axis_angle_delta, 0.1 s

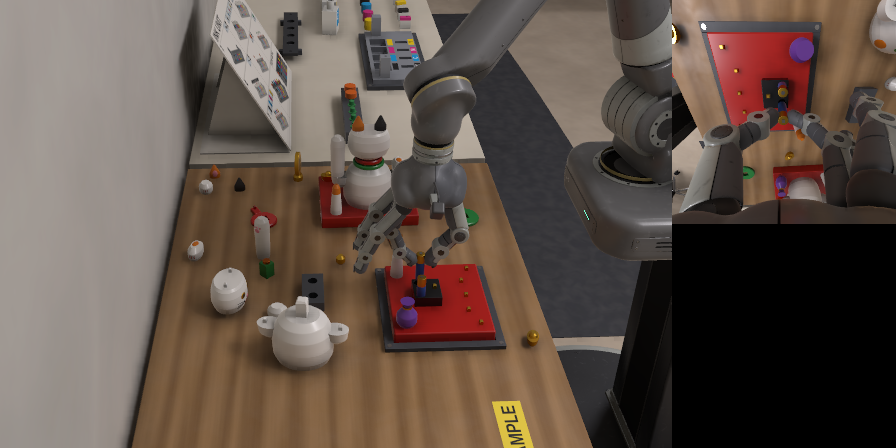R 469 217 99, 5 0 -100, 100 -6 5, 8, tips 0 -18 175, 30 94 177, 0 13 177, -30 95 176. Base. Camera 647 1365 904, -3 -84 -54, -100 4 0

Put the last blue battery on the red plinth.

position: 0.0 0.0 -0.5; rotation: -0.17 -0.98 -0.06 0.3; gripper: 0.0; thumb: 0.0 1.2 -0.5; index: 0.0 0.1 0.0; middle: 0.0 -1.9 -0.8; ring: 0.0 0.0 0.0
